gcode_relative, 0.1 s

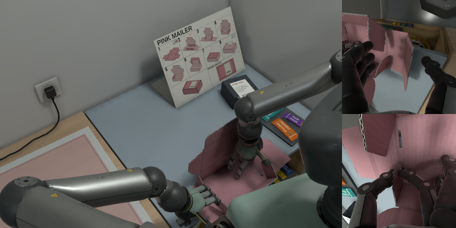R 487 -196 38, 9 -25 -96, -26 93 -27, 0, tips 0 -11 145, 23 79 144, 0 3 145, -23 78 145. L 350 66 76, 14 -46 -88, -25 84 -48, 89, tips 0 53 145, 23 -54 147, 0 -54 147, -23 -54 147. Base. Camera -78 323 1059, 63 -24 -74, -35 -94 0

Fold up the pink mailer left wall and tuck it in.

T2 G91 G1 X-0.4 Y0.4 Z-0.6 A-0.2 B-0.2 C0.0 S84.4
T2 M100 (thumb) 0.0 -2.0 0.5
T2 M100 (index) 0.0 2.5 0.4
T2 M100 (middle) 0.0 1.9 0.0
T2 M100 (ring) 0.0 2.5 0.0
